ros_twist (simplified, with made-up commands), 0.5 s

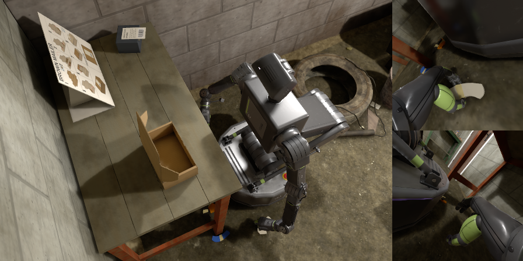R 202 -296 246, 19 32 -93, 45 81 37, 70, tips 15 4 124, 24 89 125, 6 89 126, -10 40 66, -21 39 59. L 122 334 15, -1 0 -100, -68 73 0, 37, tips 15 -20 124, 24 -70 126, 7 -75 125, -9 -40 62, -20 -39 56. Base. Camera 634 593 1995, -19 -45 -87, -91 42 -2

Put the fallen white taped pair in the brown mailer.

right_twist: {linear: {x: 0.000, y: 0.000, z: 0.000}, angular: {x: 0.00, y: 0.00, z: 0.00}}
right_gripper: {position: 0.070}
right_thumb: {thumb_x: 0.000, thumb_y: 0.000, thumb_z: 0.000}
right_index: {index_x: 0.000, index_y: 0.000, index_z: 0.000}
right_middle: {middle_x: 0.000, middle_y: 0.000, middle_z: 0.000}
right_ring: {ring_x: 0.000, ring_y: 0.000, ring_z: 0.000}
right_little: {little_x: 0.000, little_y: 0.000, little_z: 0.000}
left_twist: {linear: {x: 0.000, y: 0.001, z: 0.028}, angular: {x: 0.00, y: 0.00, z: 0.00}}
left_gripper: {position: 0.023}
left_thumb: {thumb_x: 0.000, thumb_y: 0.000, thumb_z: 0.000}
left_index: {index_x: 0.000, index_y: 0.000, index_z: 0.000}
left_middle: {middle_x: 0.000, middle_y: 0.000, middle_z: 0.000}
left_ring: {ring_x: -0.001, ring_y: -0.001, ring_z: -0.006}
left_little: {little_x: -0.001, little_y: -0.002, little_z: -0.007}
cmd_vel: {linear: {x: 0.000, y: 0.000}, angular: {z: 0.000}}
